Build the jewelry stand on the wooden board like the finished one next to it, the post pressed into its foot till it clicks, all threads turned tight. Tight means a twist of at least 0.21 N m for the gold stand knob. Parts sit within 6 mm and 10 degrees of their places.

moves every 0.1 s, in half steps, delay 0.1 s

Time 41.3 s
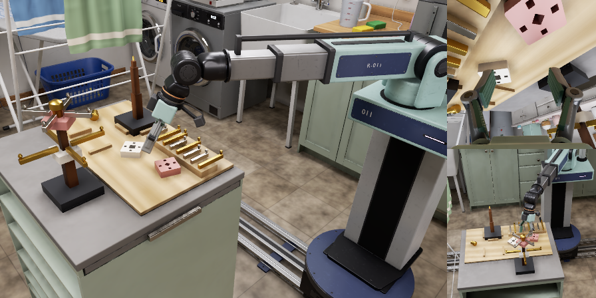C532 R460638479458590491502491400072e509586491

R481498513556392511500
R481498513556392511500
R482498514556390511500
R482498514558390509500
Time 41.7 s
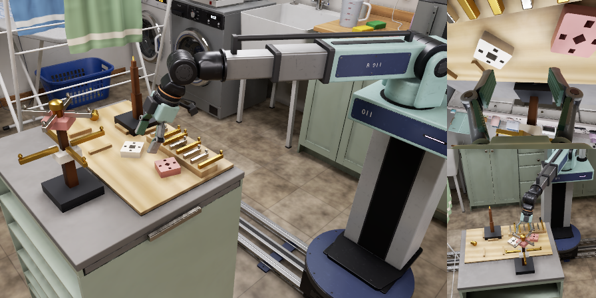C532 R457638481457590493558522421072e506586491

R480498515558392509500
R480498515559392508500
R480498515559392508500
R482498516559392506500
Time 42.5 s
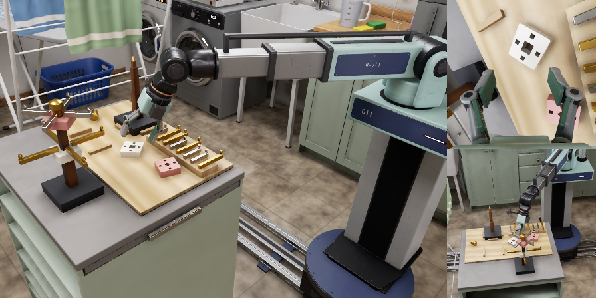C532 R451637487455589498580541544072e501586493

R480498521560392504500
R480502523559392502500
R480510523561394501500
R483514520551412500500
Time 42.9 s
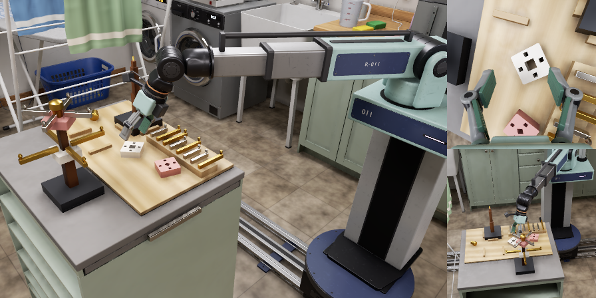C532 R448637490454589501537519591072e499586494

R491518511534442500500
R497514505
hold
hold
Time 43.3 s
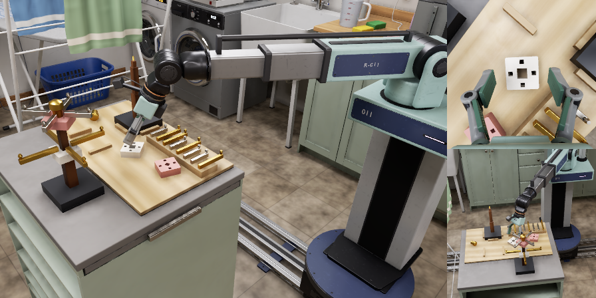C532 R446639492454589502506501600072e497588496

hold
hold
R500524500
R500548500
R500564500
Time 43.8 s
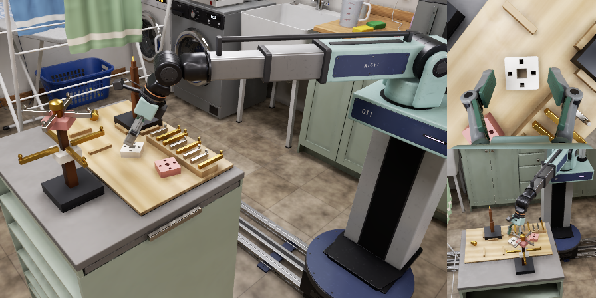C532 R446641492454589502505500600072e497589496

R498562501
R500544500
hold
hold
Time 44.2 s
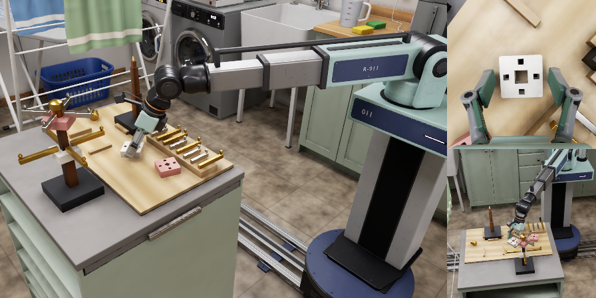C532 R446650492454589502505500600072e497597496

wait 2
R500500500500500500460
R500500500500500500460
R500500500500500500460
hold
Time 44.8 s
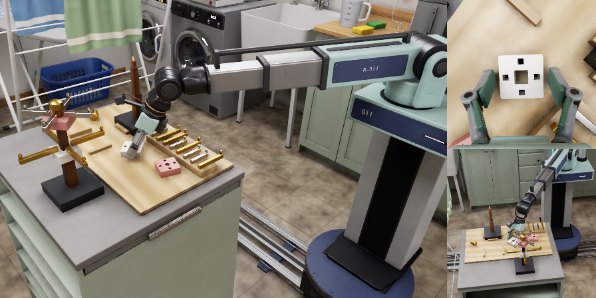C532 R446651492454589502505500600072e497598496

R500500500500500500460
R500500500500500500490
R500498500500500500490
R500490500500500500490
R500474500
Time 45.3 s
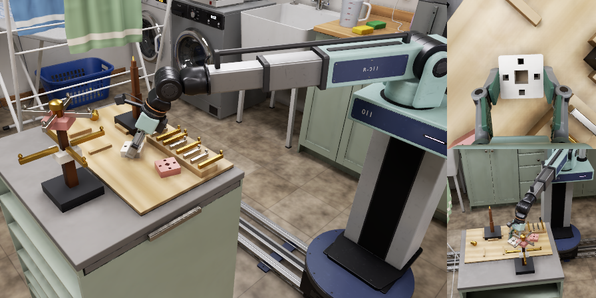C532 R446650492454589502505500600055e497598496

R501444502500504500500
R500414506500510500500
R503382516499526498500
R504358526498540494500
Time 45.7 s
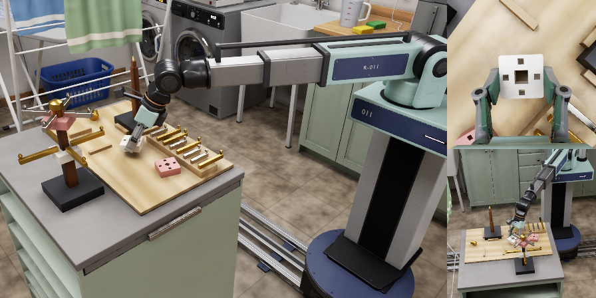C532 R446643492454589503507500600055e497592495

R505346541498556494500
R503342554499566496500
R501346569501570497500
R497354581503572501500
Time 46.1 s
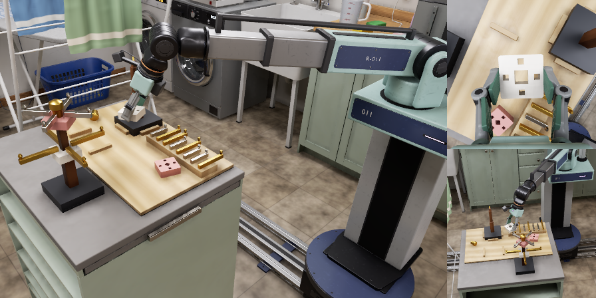C532 R447620498458590514533501594055e495571495

R494366599503566503500
R490380611504558505500
R484406625503540503500
R480434626
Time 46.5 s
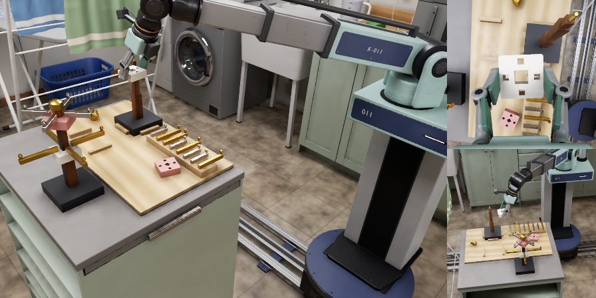C532 R446598512465589529565501576055e490552500

R480472607
R484498581
R490514545
R495516523
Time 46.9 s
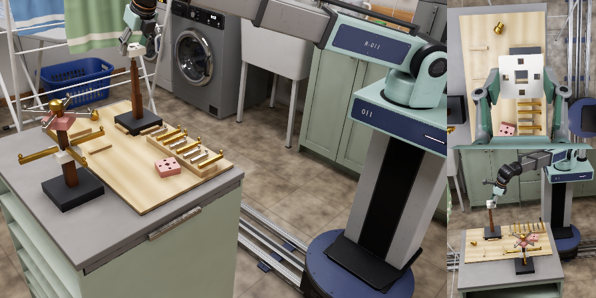C532 R443590530468589532572501569055e486546513

hold
hold
hold
hold
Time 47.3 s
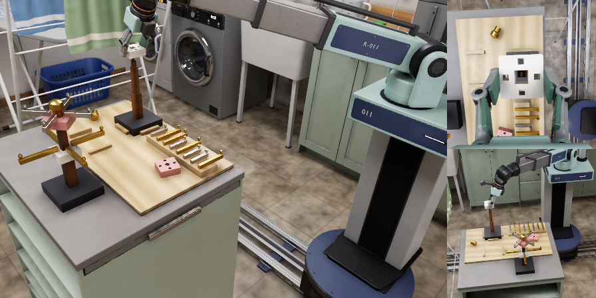C532 R442592533468589533572500569055e485547516

R500520500
R500536500
R500548500
R500548500
R502540499
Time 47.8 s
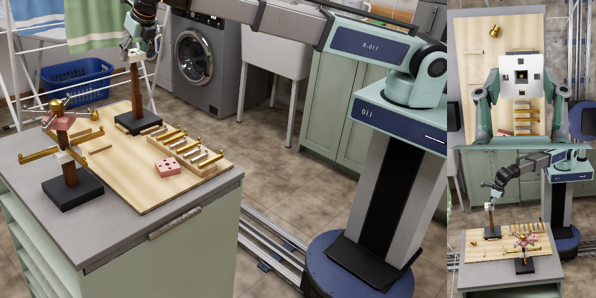C532 R442596533468589533572501569055e485551516

R501532497
R499532498
R500536500
R500548500
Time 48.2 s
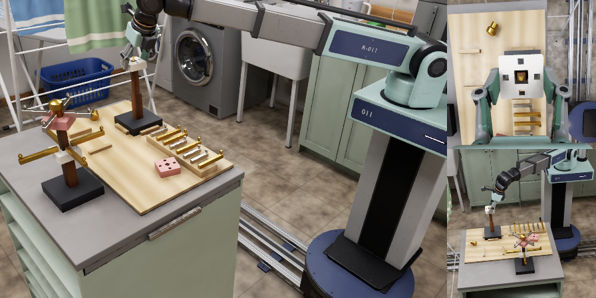C532 R442602533468589533572501569055e485556516

R500556500
R500566500
R500570500
R500564500
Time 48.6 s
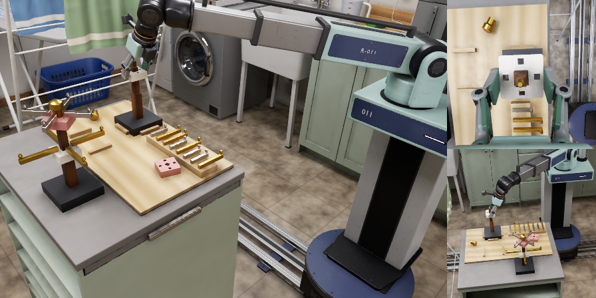C532 R442611533468589533572500569055e485564516

R502556499
R502544499
R500532500
R500520500
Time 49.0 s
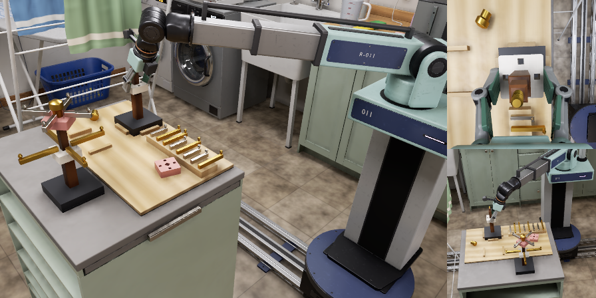C532 R442621533468589533572500569055e486572516

R500508500
hold
hold
R500500500500500500500
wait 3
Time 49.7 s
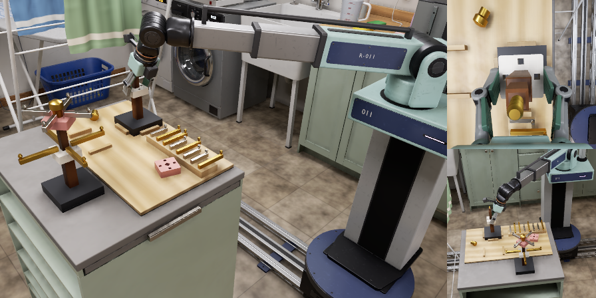C532 R442623533467589533572500569055e486574516

R500500500500500500515
hold
hold
hold
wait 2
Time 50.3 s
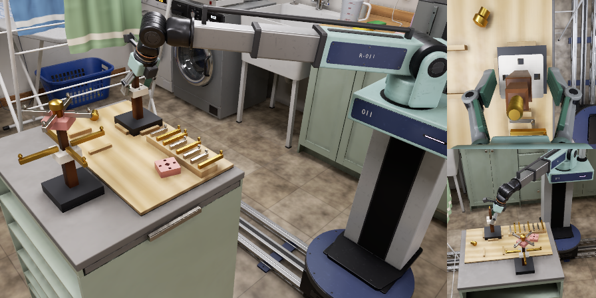C532 R442623533467589533572500569070e486574516

R506492494
R520472479
R534454464
R541444459
R535452465
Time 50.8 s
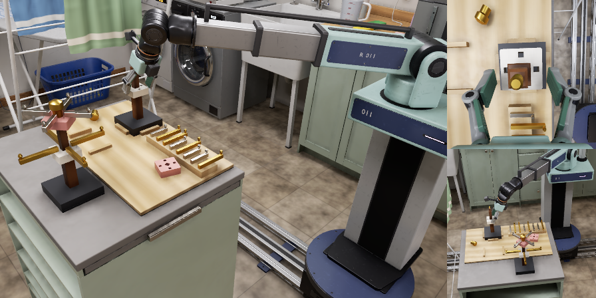C532 R445619530467589533572500570070e488571513

R522470478
hold
hold
hold
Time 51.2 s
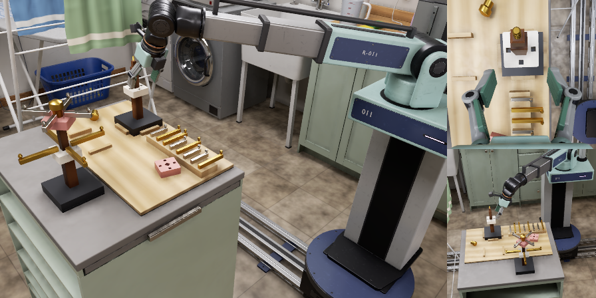C532 R449613526467588533572500569070e493566509

R515518487481522506460
R527538474460544513460
R539552466443566519460
R541554464433578520460
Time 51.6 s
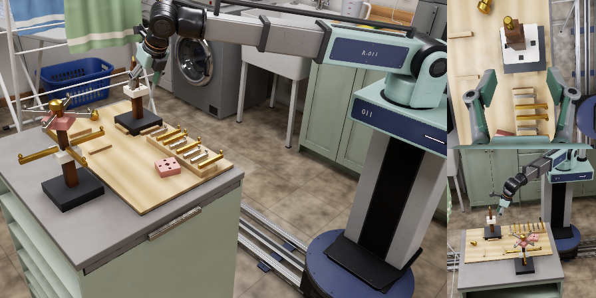C532 R451615524468590529578508562063e494567510

R542550461429584515479
R540544462428586511500
R540540462428586505500
R542540461426586499500
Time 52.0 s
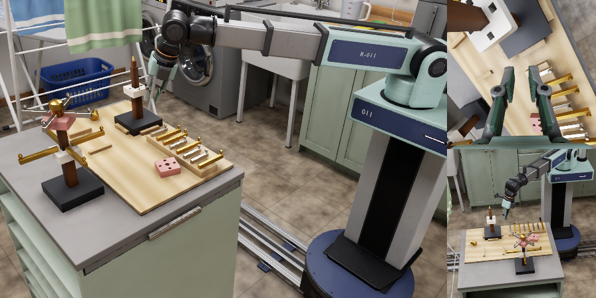C532 R458624518467594508594531516020e501573515

R541540459426586493500
R542544461427584488500
R537554465429582483500
R532562469437574481500
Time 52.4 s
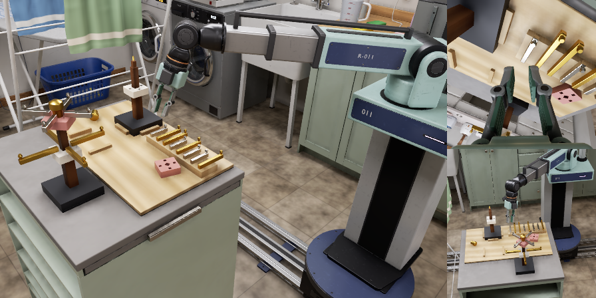C532 R464630512468593485588524459020e508579521

R520562479455552485500
R511556490
R505546496
R502536499
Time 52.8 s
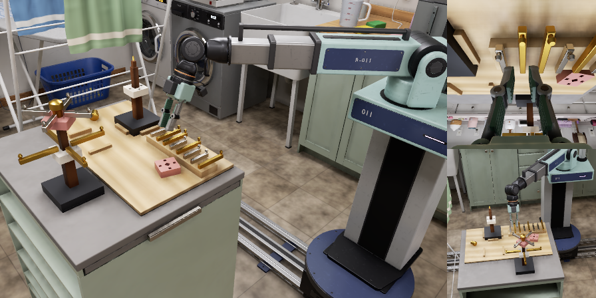C532 R468640508468590470570501429020e512589525

R500524500
R500514500500500500500
hold
hold
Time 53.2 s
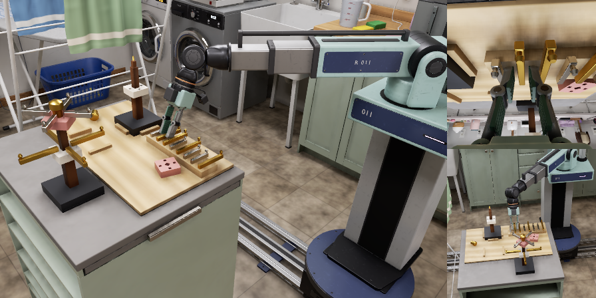C532 R469645508468590469569500428020e512593525

R500500500
hold
R500500500500500500480
hold
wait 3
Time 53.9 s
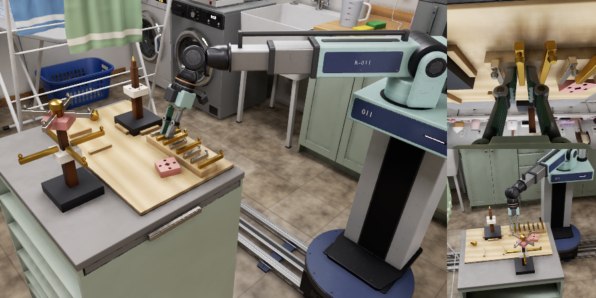C532 R469645508468589469569500428009e512593525

hold
R500488500
R500466500
R497440503501514496500
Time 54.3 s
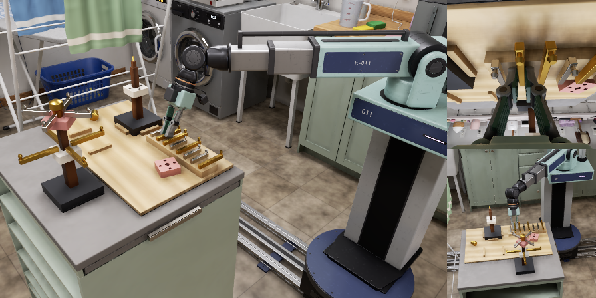C532 R469645508468589469569500428009e512593525

R493422504503540489500
R487414511505568484500
R480416515506588481500
R475422521507598483500
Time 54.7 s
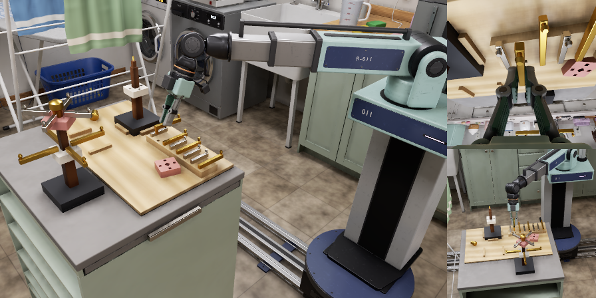C532 R468634508467591476556498417009e511583523

R470430524509604489500
R467436528509606495500
R462440531509606501500
R460442538509604508500
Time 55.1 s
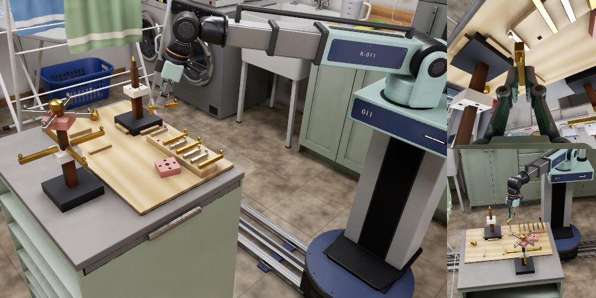C532 R463622512468595498504500400009e507571515

R454446545509604514500
R452454547507596516500
R453464549506584519500
R462480540505560515500
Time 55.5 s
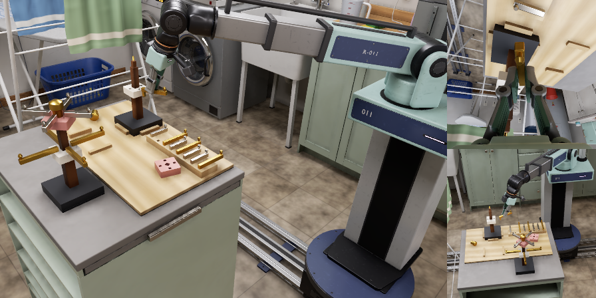C532 R456613518468592522449503414009e499564509

R477496526504536511500
R489506512
hold
hold
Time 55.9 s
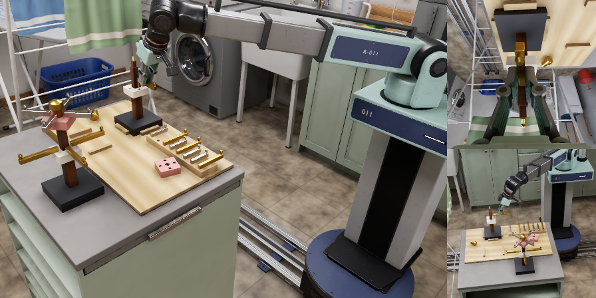C532 R452611524469590532428500431009e494564508

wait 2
R500502500
R500504500
R500508500
R500512500
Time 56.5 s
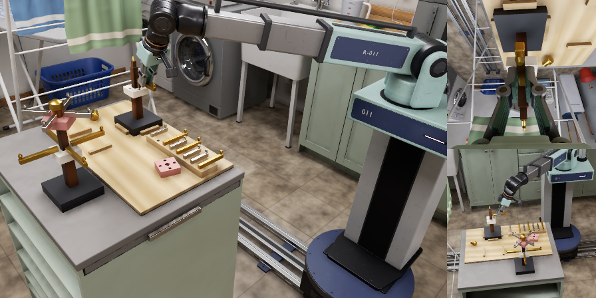C532 R451612524469589532428500431009e494565508

R500514500
R500514500
R500514500
R500516500
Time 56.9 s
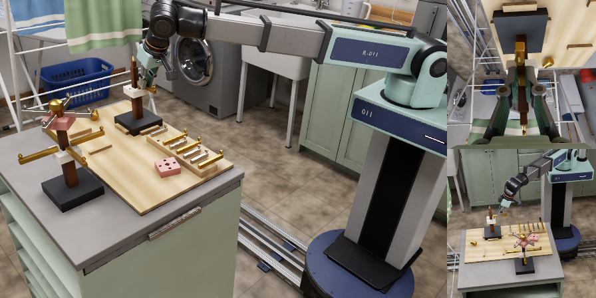C532 R451614524469589532428500431009e494566508

R500516500
R500516500
R500512500
R500508500
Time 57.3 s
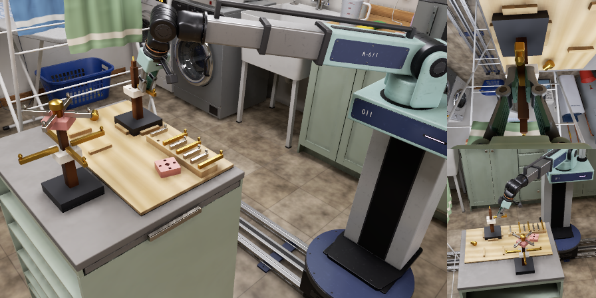C532 R451617524469589532428500431009e494569508

hold
hold
R500502500499500498511
hold
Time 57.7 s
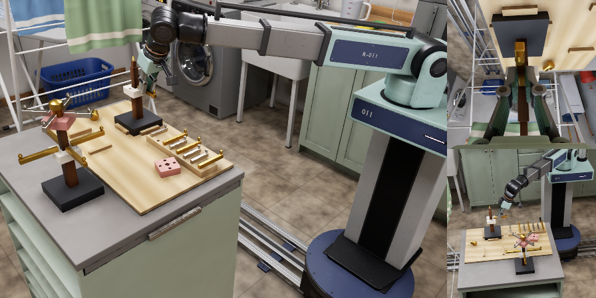C532 R451617524469589533428500431009e494569508

hold
hold
R500488500
R500468500
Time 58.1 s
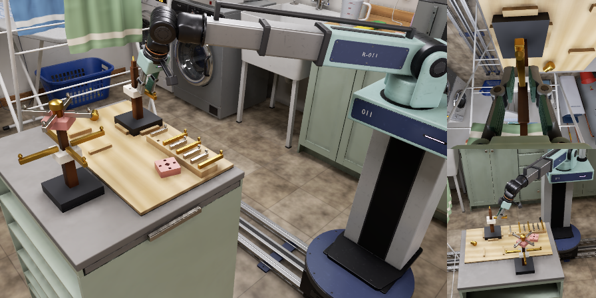C532 R451618524469590532428500431020e494569508

R515454499492508502500
R541450497480524509500
R570464490461546515500
R594482478445566518500
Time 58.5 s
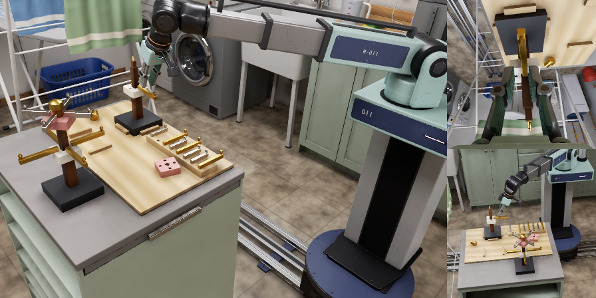C532 R455611523469591529423494436020e495564509

R597506462432582518500
R584530449427590513500
R564552439423594508500
R545570437423594502500
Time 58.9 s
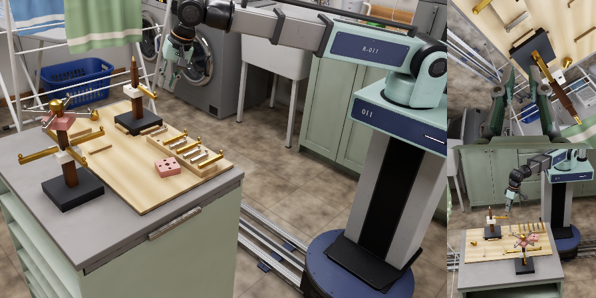C532 R469612517469595509406471482020e510562514

R529582436423596496500
R517592437423594489500
R507598443428590486500
R500602454434580484500
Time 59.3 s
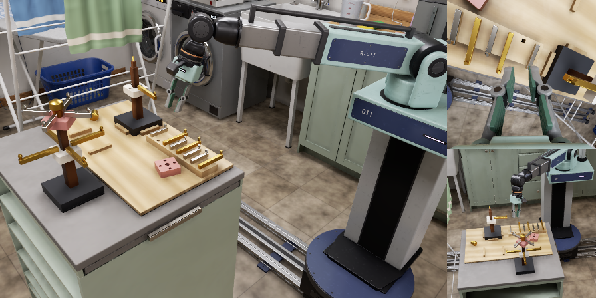C532 R474625507469594484412478543020e516572517

R498594469449560485500
R499578484469536489500
R500560494
R501544497
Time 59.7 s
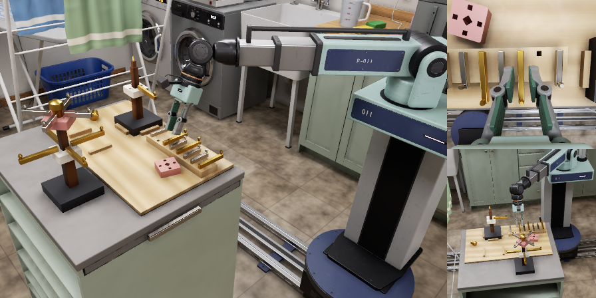C532 R474640502468590470430499572020e517587520

R500530500
R500518500
R500508500
hold
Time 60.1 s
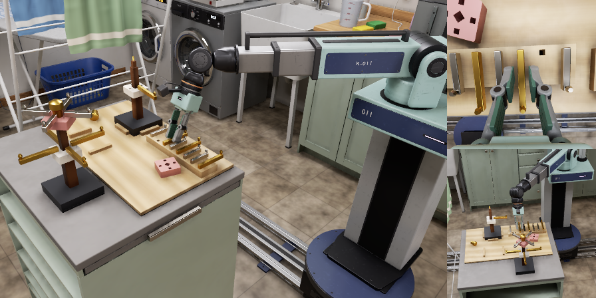C532 R474645502469590469431501572020e517593520

hold
R500500500500500500480
hold
hold
hold
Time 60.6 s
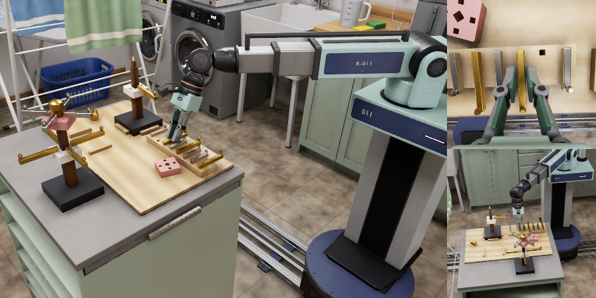C532 R474645502469590469431500572010e517593520

hold
hold
R500488500
R500466500
R502436512
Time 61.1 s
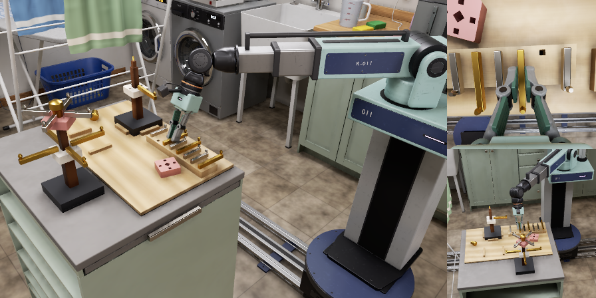C532 R474645502469590469431500572009e517593520

R502412533
R500396565
R495390601
R482390626
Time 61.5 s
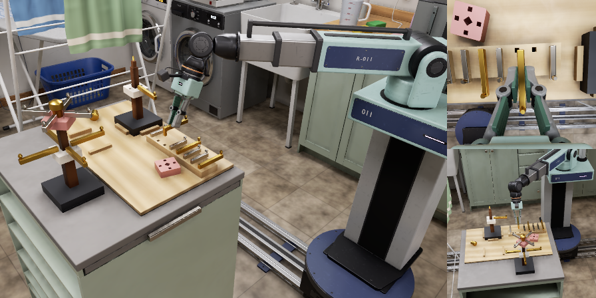C532 R474633506469590470431500572009e517582524

R464398642
R439412642
R413430634
R401454608
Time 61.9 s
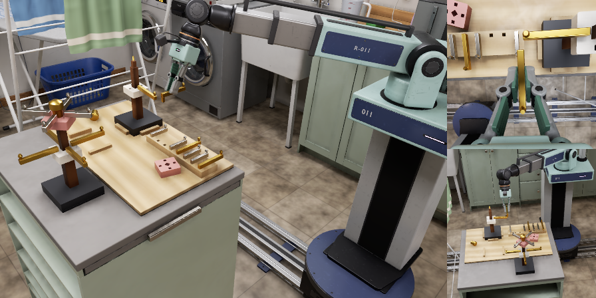C532 R469616527469590469431501572009e512568542

R401476578
R423496546
R452510522
R479512507
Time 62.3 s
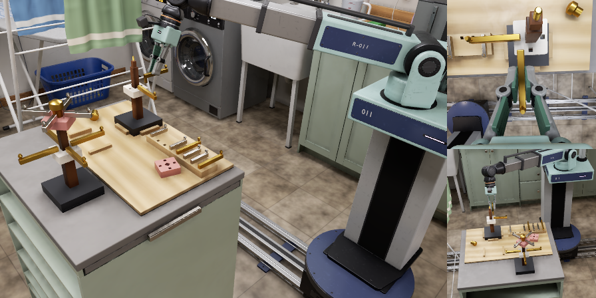C532 R454610542469590469431501572009e496563555

R494510502
R500504500
hold
hold
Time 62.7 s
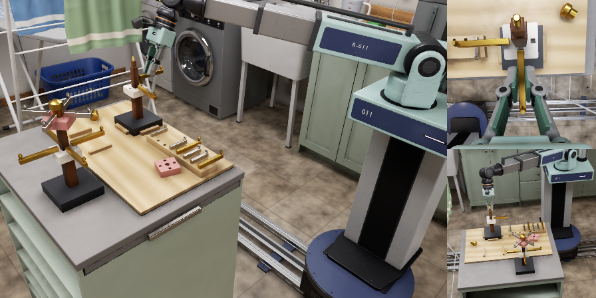C532 R452612543469590469431500572009e494564556

hold
R500502500
R500504500
R500508500
R500512500
R500514500
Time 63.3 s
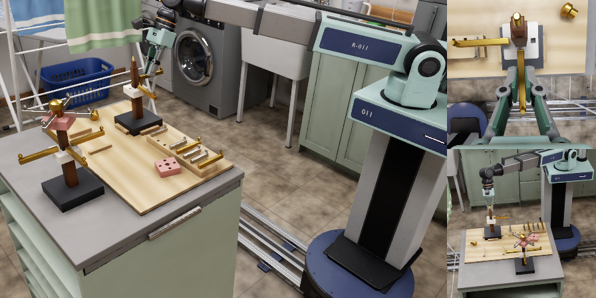C532 R452612543469590469431500572009e494565556

R500516500
R500516500
R500516500
R500516500
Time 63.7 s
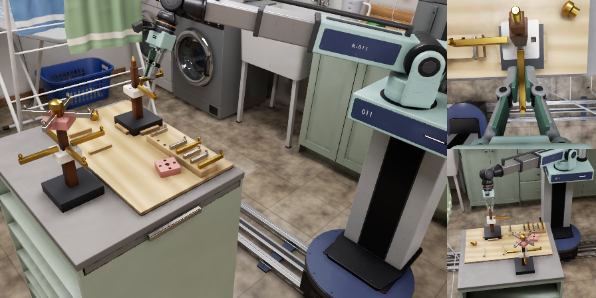C532 R452615543469590469431500572009e494567556

R500514500
R500510500
hold
hold
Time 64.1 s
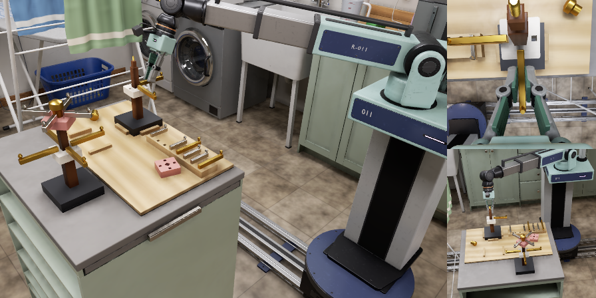C532 R452617543469590469431500572009e494569556

hold
R500502500500500500511
hold
hold
hold
